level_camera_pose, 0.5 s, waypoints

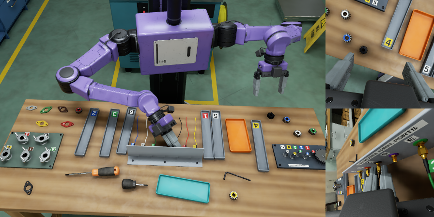R 48 910 543, 54 52 -66, -67 74 3, 8. L 419 796 728, 4 93 -37, -99 0 -12, 94. Base. Camera 950, 0 78 63, 100 0 0
R512727386554552434433574503008 L605699432504593463401500488094 B500500500

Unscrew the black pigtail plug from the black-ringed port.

R512728386465570437410458503000
